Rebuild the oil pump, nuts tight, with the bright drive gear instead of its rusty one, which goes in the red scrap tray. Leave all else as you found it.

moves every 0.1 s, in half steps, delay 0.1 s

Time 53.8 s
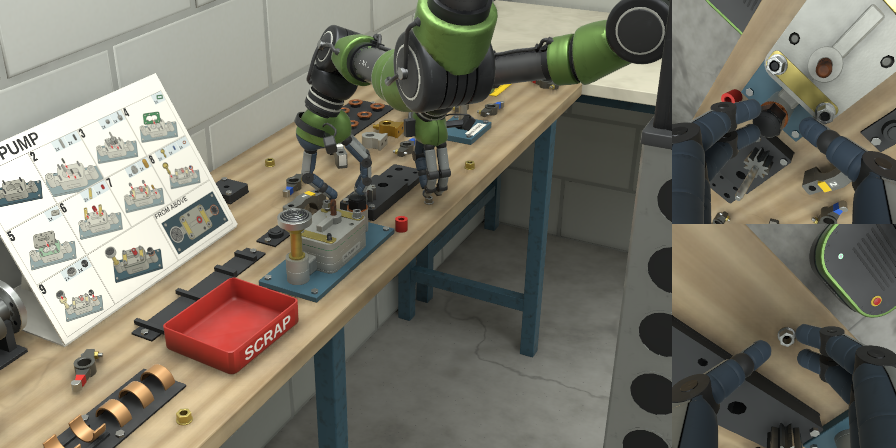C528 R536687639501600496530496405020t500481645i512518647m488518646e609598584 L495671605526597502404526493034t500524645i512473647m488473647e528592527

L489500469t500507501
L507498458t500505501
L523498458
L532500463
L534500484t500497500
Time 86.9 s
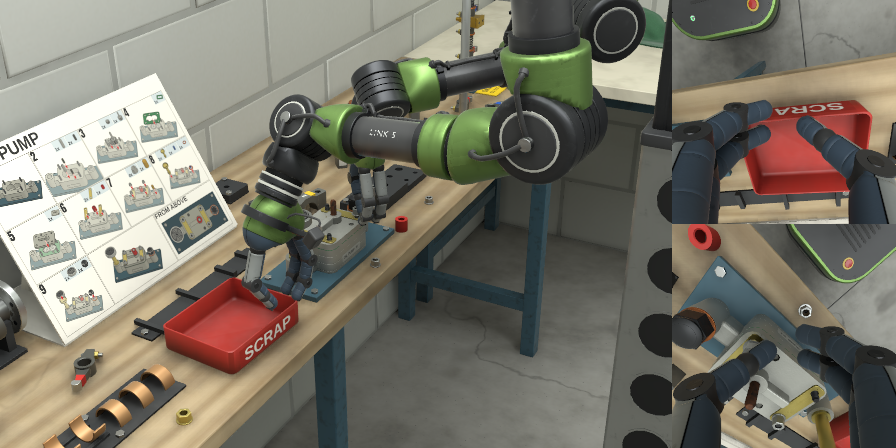C528 R507673589500600500533500405015t500486644i512518647m488518646e595599590 L475672525503600503428505431020t500519646i512482647m488482647e554597486

R489500525t500495502
R474500503t500496501
R466498484t500498500
R464498476
R469498474
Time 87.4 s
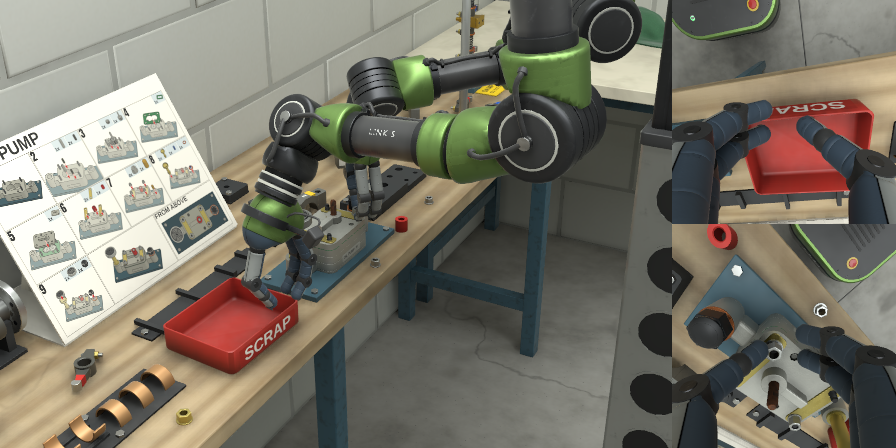C528 R502673591500600500532500405024t500477646i512518647m488518646e591598589 L475672526503600503428505431020t500519646i512482647m488482647e554597486

R480500480t500505499
Rt500505499
hold
Rt500501500
R502498500t500499500
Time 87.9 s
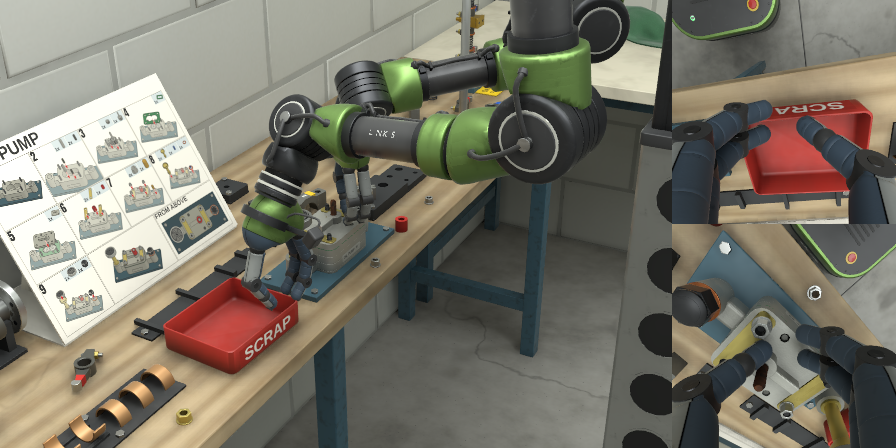C528 R499673589500600500533500405019t500482645i512518647m488518646e588598589 L475672525503600503428505431020t500519646i512482647m488482647e554597486

hold
R502496500
R504488504500494500500
R507482511498490498500
R510484521496482498500
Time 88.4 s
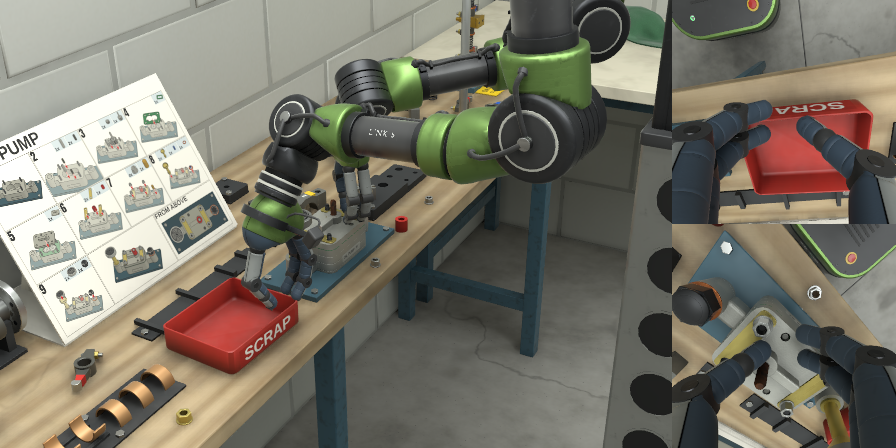C528 R499672589500600500534500406020t500481645i512518647m488518646e588598589 L475672525503600503428505431020t500519646i512482647m488482647e554597486

R513492528494476497500
R515502530494472497500
R513508528494474499500
R510514519496482500500
R505516511498490500500
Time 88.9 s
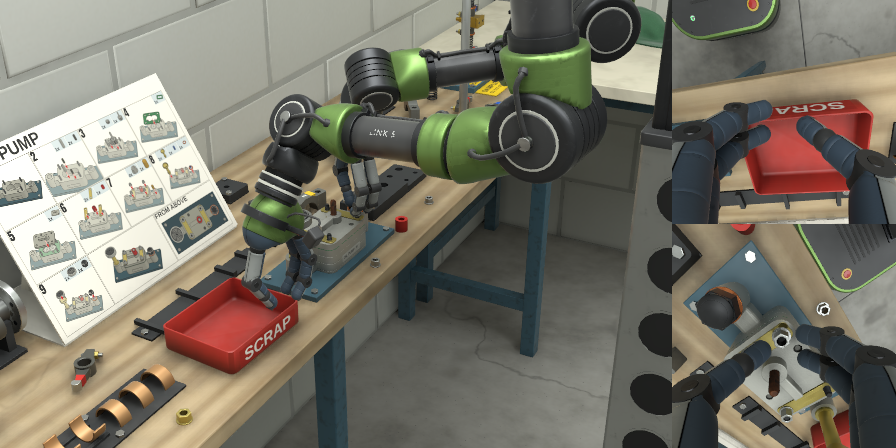C528 R502672594502600496549496413020t500481645i512518647m488518646e594599590 L475672525503600503428505431020t500519646i512482647m488482647e554597486

R504514502
hold
hold
hold
hold
Rt500504500i500495500m500495500
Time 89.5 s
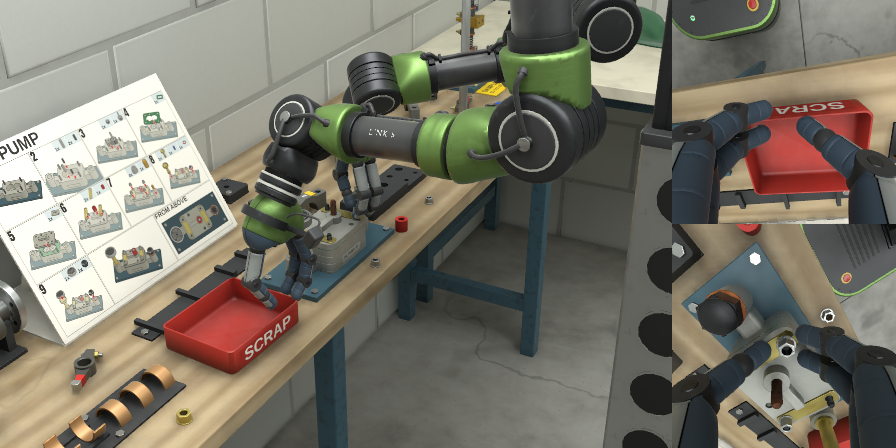C528 R502674595502600496550495414020t500481645i512518647m488518646e594599590 L475672525503600503428505431020t500519646i512482647m488482647e554597486

hold
Ri500495500
Rt500504500i500495500m500495500
Rt500504500i500495500m500495500
Rt500504500i500495500m500495500
Rt500504500i500495500m500495500
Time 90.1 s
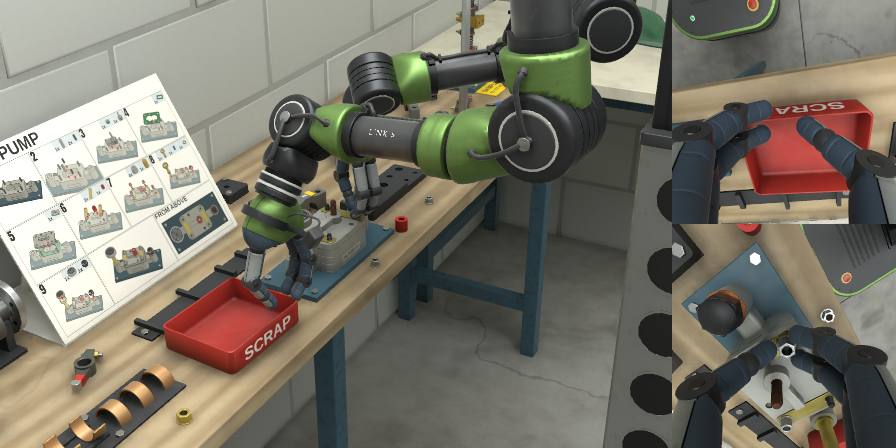C528 R502674595502600496550495414007t500487645i512511647m488511647e594599590 L475672525503600503428505431020t500519646i512482647m488482647e554597486

Rt500499500i500495500m500495500
Rt500501499i500499499m500499499
Rt500504498i500497498m500497498
Rt500508497i500496497m500495497
Rt500509497i500494497m500494497
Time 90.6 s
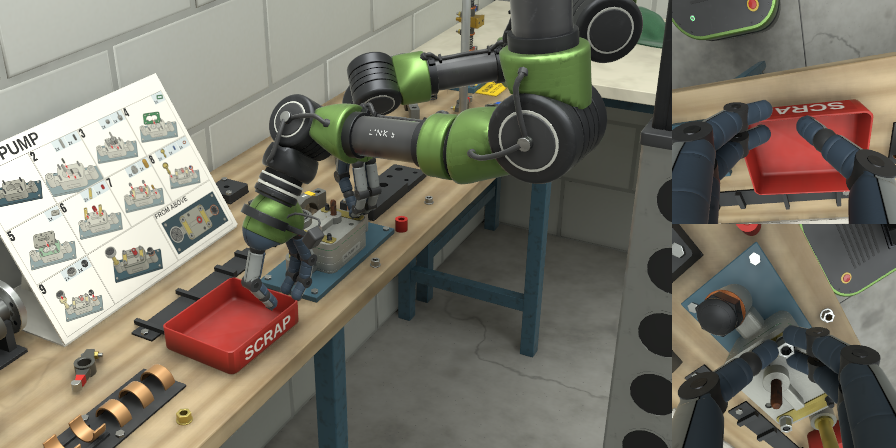C528 R502674595502600496550495414003t500488645i512507646m488508646e594599590 L475672525503600503428505431020t500519646i512482647m488482647e554597486

R502498500500488500500
R502498500500466500500t500507497i500495498
R502498498500446500500
R502498498500432500500
R502496498500436502500
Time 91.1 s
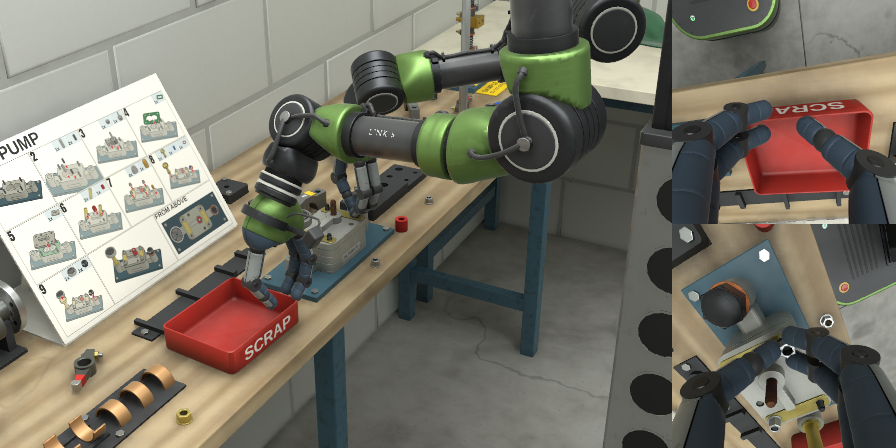C528 R502674594504600496568495427001t500489645i512507646m488508646e596599590 L475672525503600503428505431020t500519646i512482647m488482647e554597486

R502494498500450502500
R502490500500468502500
R502482500
R502476500
R502470498
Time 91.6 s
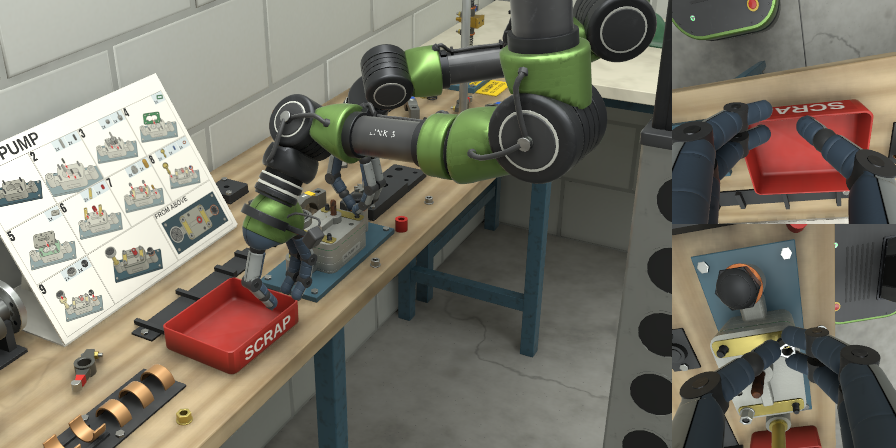C528 R502672595504600497583496444001t500489644i512507646m488508646e599599591 L475672525503600503428505431020t500519646i512482647m488482647e554597486

R502474498
R502482498
hold
hold
hold
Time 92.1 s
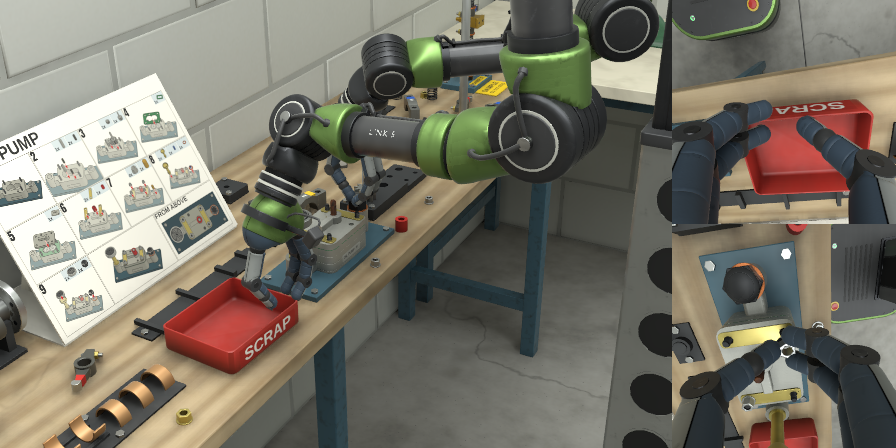C528 R502669594503600497583496445001t500489644i512507646m488508646e600599591 L475672525503600503428505431020t500519646i512482647m488482647e554597486

R515494514500510500500
R529492531500520500500
R550498558500534500500
R566508578500546500500
R579522591502556500500
R582534595502560500500
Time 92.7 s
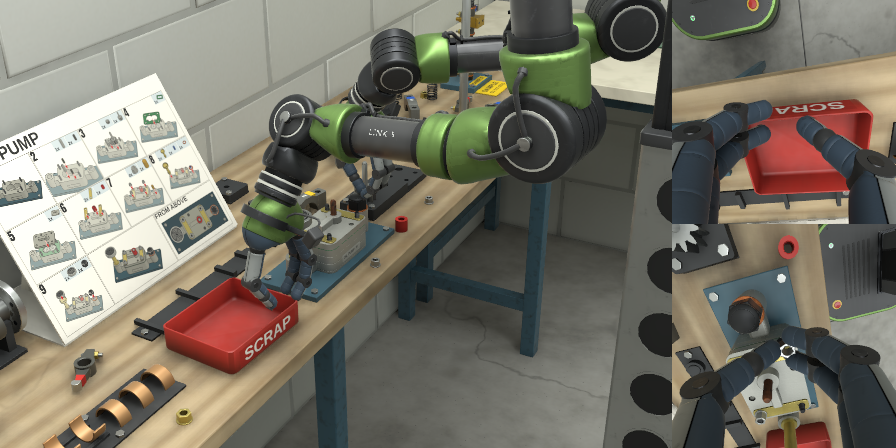C528 R509669603503600496572495431001t500489644i512507646m488508646e606598590 L475672525503600503428505431020t500519646i512482647m488482647e554597486

R584548598502560500500
R580558593500558500500
R573570584500552498500
R562576573502546498500
R545574551502532498500
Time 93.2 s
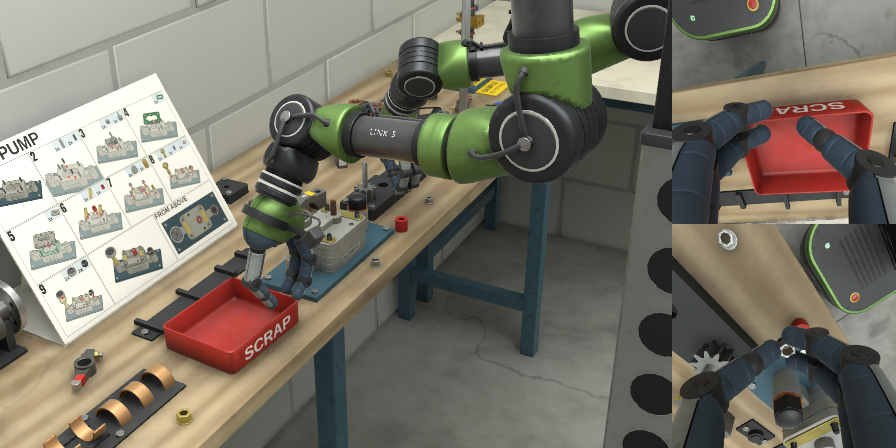C528 R524679621502600495540495409001t500489644i512507646m488508646e610598587 L475672525503600503428505431020t500519646i512482647m488482647e554597486

R529564531502520500500
R514550516
R508538505
R504524500
hold
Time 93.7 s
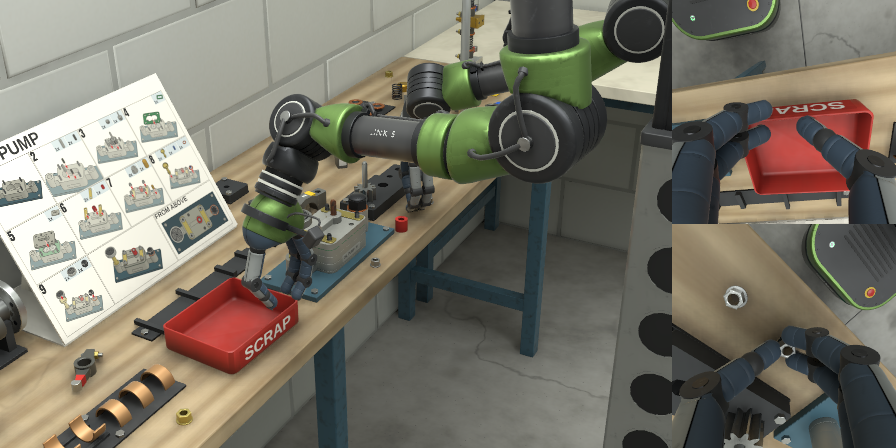C528 R528690627501600495529495405001t500489644i512507646m488508646e607598587 L475672526503600503428505431020t500519646i512482647m488482647e554597486

hold
hold
hold
Rt500503499i500498499m500497499 L504488517500508498500t500508500i500492500m500492500
Rt500501500i500499500m500499500 L508476537500518496500t500510500i500490500m500490500
Rt500498500i500501500m500502500 L511458566501534494500
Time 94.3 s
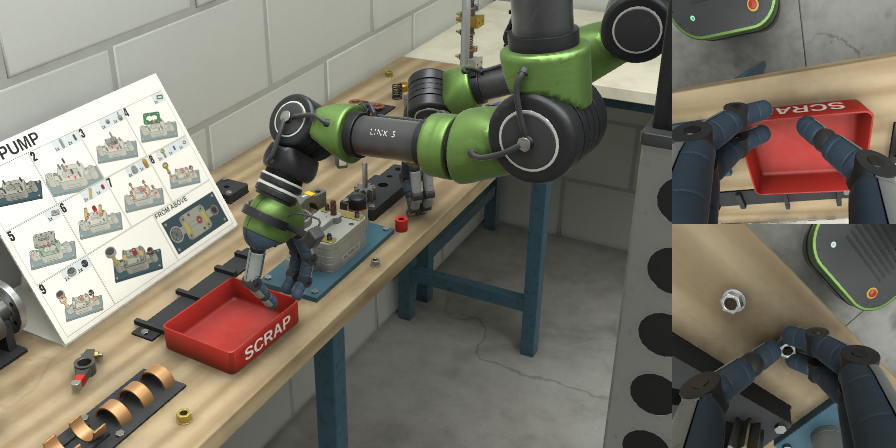C528 R528691627501600496529496405002t500489644i512507646m488508646e607598587 L475672526504600503427505432026t500522646i512479647m488479647e553597486

R502498500t500497500i500503500m500503500 L515448588501546492500
R502488500t500495500i500504500m500504500 L515440604503554490500
R502478500t500493501i500509500m500507500 L518440615503558488500
R502472500t500493501i500509500m500507500 L519442621504560486500
R502474498t500497501i500506500 L521448623504564486500
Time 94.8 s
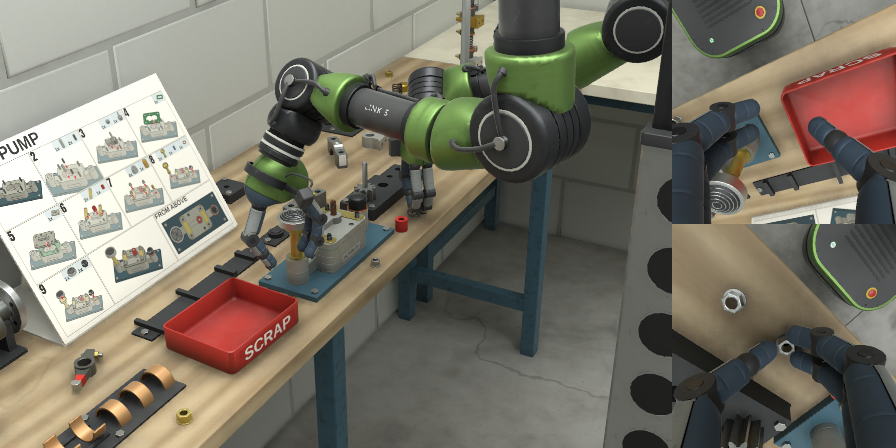C528 R529689627501600496529495405013t500483645i512513646m488514646e608598587 L478662544510599502410510458040t500529646i512472647m488472647e547598489

R502480498 L520456627505566487500
L522466629505566487500
L522484629505566487500
L520504627504564486500
Rt500499500 L518538609503556488500
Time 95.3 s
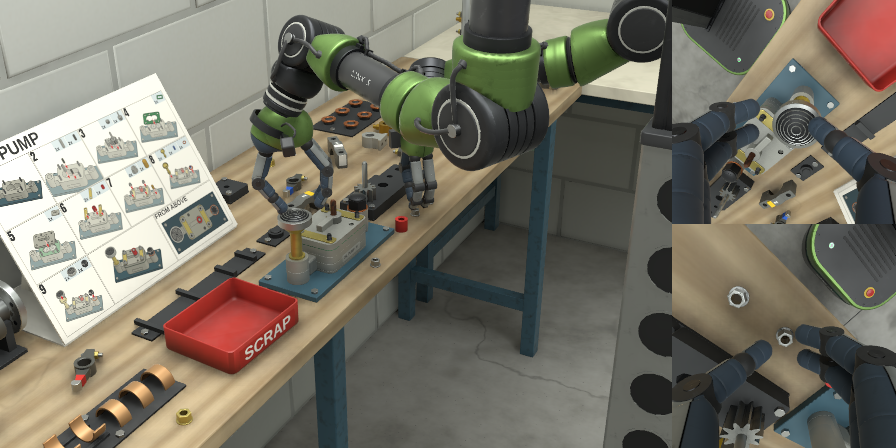C528 R529686627501600496529495405019t500481645i512518646m488518646e609598587 L481655566519598498402518496040t500529646i512472647m488472647e539599498

L515564586503544490500
L510576555503528494500
L507568529504516496500
L505546511
hold
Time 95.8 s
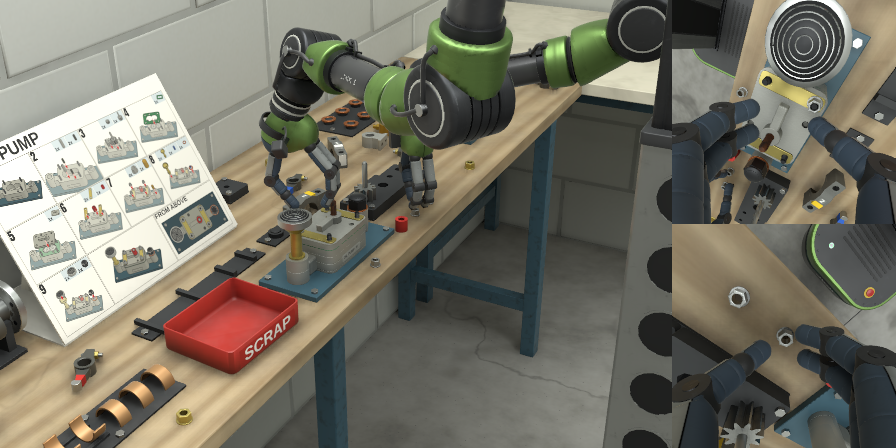C528 R529687627501600495529495405020t500481645i512518646m488518646e609598586 L484666583524597493406525525040t500529646i512472647m488472647e532597510

hold
hold
hold
R500500500
hold
hold
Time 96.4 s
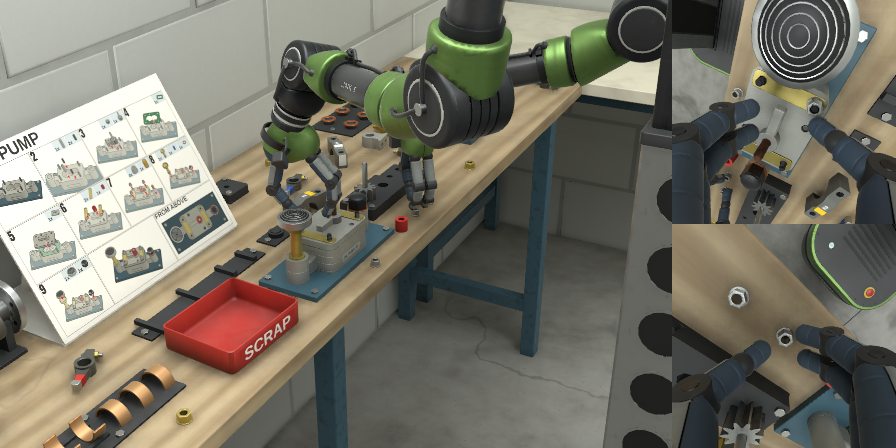C528 R529687627501600495529495405020t500481645i512518646m488518646e609598587 L484669583524597494406525525040t500529646i512472647m488472647e532597509

hold
L500498498
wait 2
L505504507
L511508513
L512516515
L507520509
L494518497
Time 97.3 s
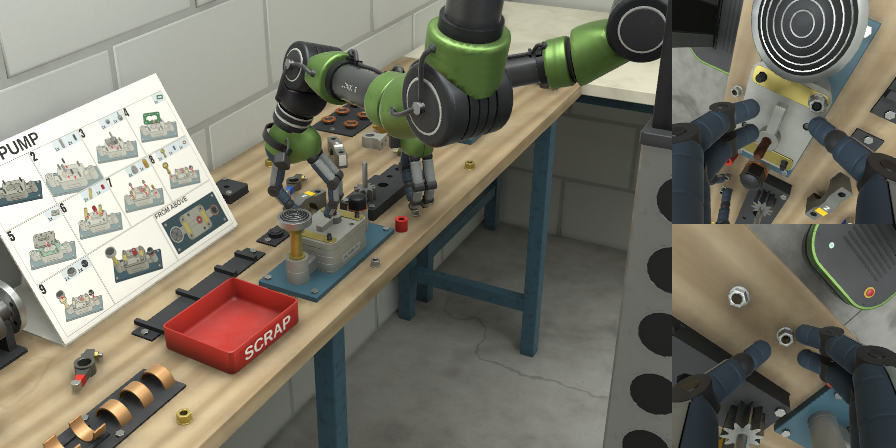C528 R529687627501600496529495405020t500481645i512518646m488518646e609598587 L485670585524597494406525525040t500529646i512472647m488472647e532597511

L484514484
L483506468
L493504457
L507502453
L521502454498500500500t500498499
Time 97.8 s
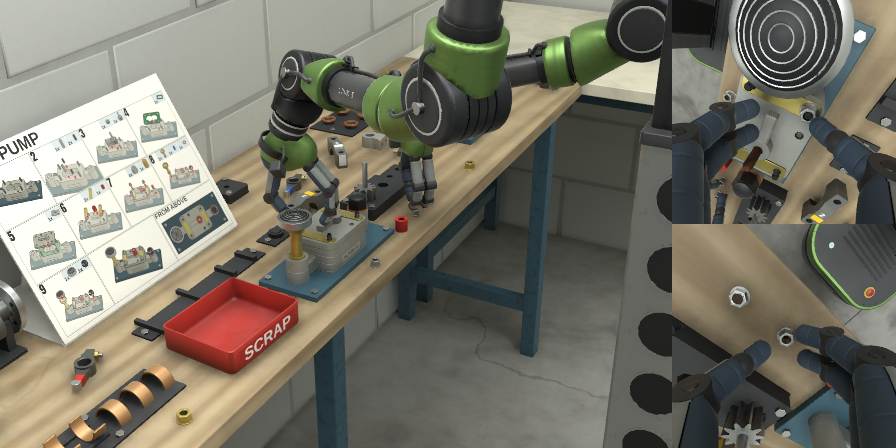C528 R528687627501600495529495405020t500481645i512518646m488518646e609598587 L482672582523597494406524526042t500531646i512472647m488472647e533597508

L530504469
L533502492t500494499
L524500519t500495499
L510498537t500499500
L493498544
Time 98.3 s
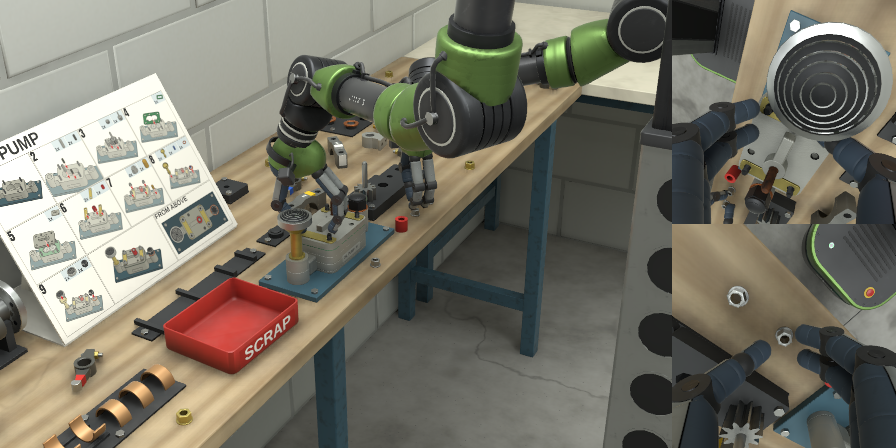C528 R529686626501600496529495405020t500481645i512518646m488518646e609598586 L487672578524597494406524525039t500528645i512472647m488472647e535598505

L479500542t500504501
L473500523t500507502
L471500505t500511503
L478498479t500513503
L491502457t500512502
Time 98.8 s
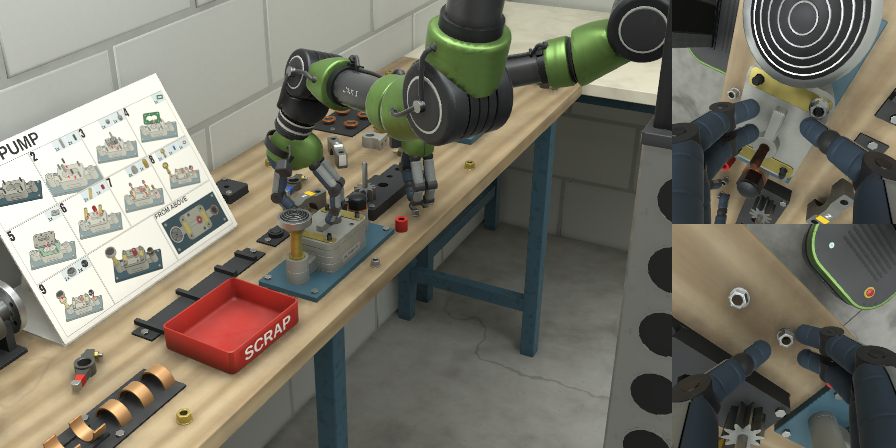C528 R529687627501600495529495405020t500481645i512518646m488518646e609598587 L484672584524597494406525526035t500524645i512472647m488472647e531597511

L506502448t500509501
L519500454
L527500473t500499500
L529498495t500497500
L520498520t500496499
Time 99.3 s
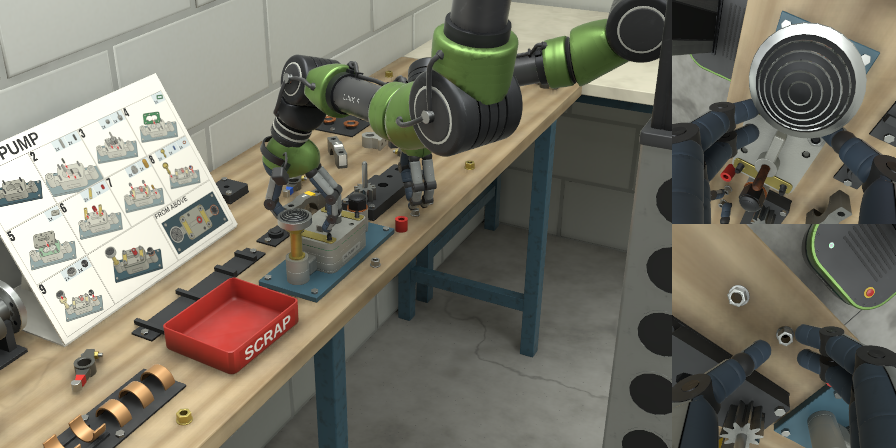C528 R528687626501600496529495405020t500481645i512518646m488518646e609598587 L485672577524597494406524525047t500536647i512472647m488472647e535598505

L508498537t500495499
L495498548t500495499
L482498550t500499500
L474498533
L473502509t500509502
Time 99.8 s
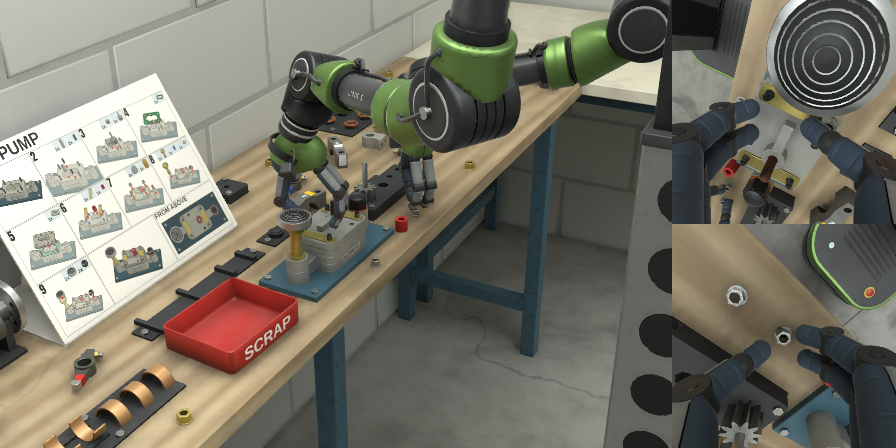C528 R529686626501600496529496405020t500481645i512518646m488518646e609598587 L486672583524597494406524525031t500521643i512472647m488472647e532597510

L480502482t500512503
L488504460t500514503
L504504448t500513503
L518504450t500509501
L530504469t500502501
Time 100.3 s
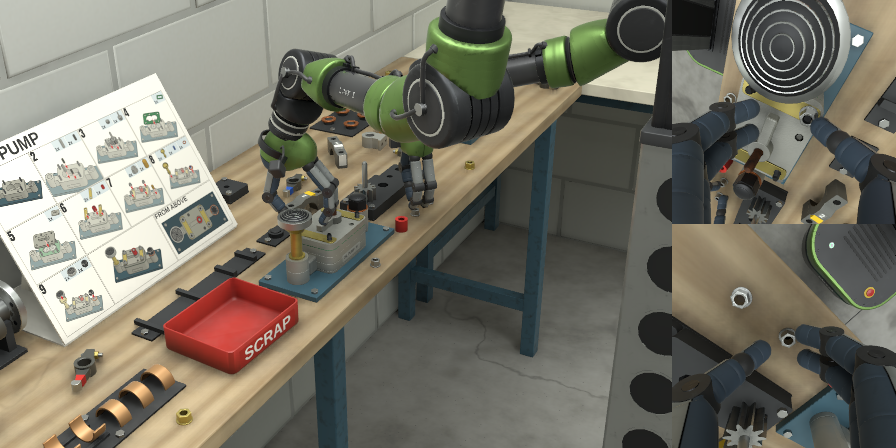C528 R528687627501600495529495405020t500481645i512518646m488518646e609598587 L483672580523597494406524526047t500536646i512472647m488472647e534598507

L529498493t500498500
L522498521t500495500
L508498537t500494499
L495498548t500492499
L484498553t500491499
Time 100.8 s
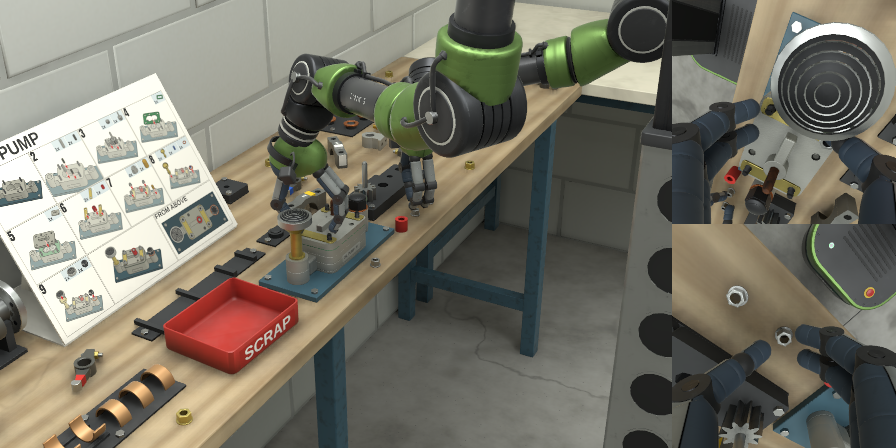C528 R528686626501600496530496405020t500481645i512518646m488518646e609598586 L486672577523597492406524523045t500535646i512472647m488472647e534598507

L481496546t500493499
L480494536t500496499
L488492519t500500499
L494492503t500503500
L505490492t500505501
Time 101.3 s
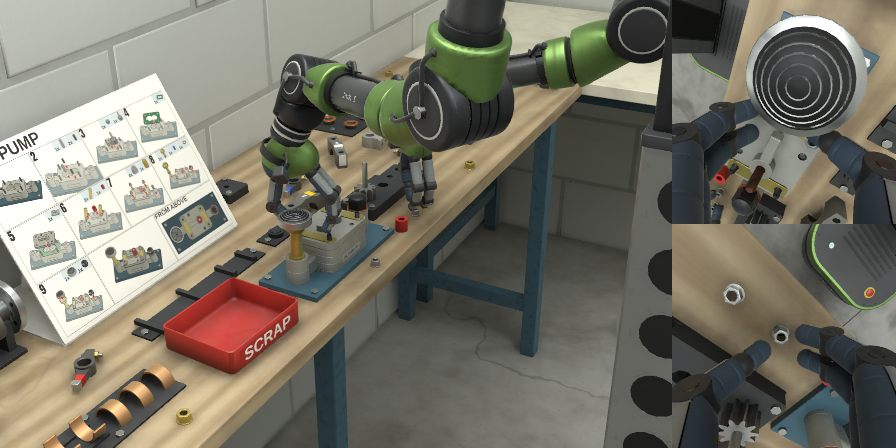C528 R529686626501600496530496405020t500481645i512518646m488518646e609598586 L484673578524597491406525522034t500523644i512472647m488472647e532597509

L513490487t500507501
L523492492t500507501
L526496501
L522498521t500503500
L510498535
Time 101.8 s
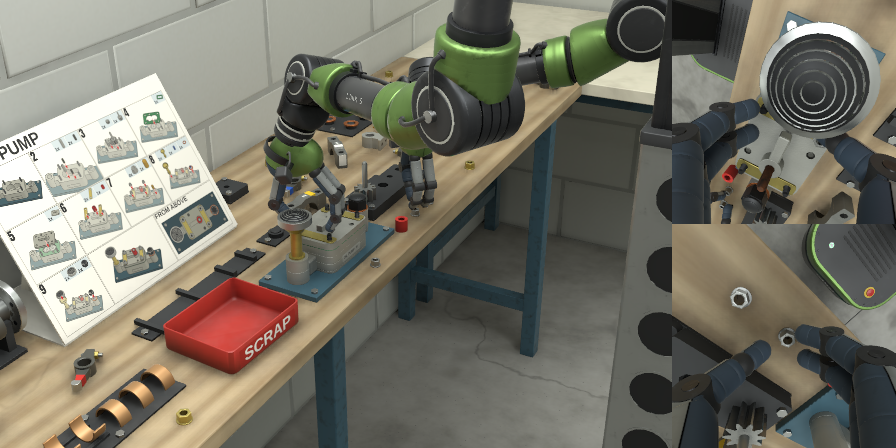C528 R529687627501600495529495405020t500481645i512518646m488518646e609598587 L486672577524597493406525525042t500531645i512472647m488472647e535598505

L495498546
L481496548
L472500531t500508502
L471502509t500511503
L478504479t500513503
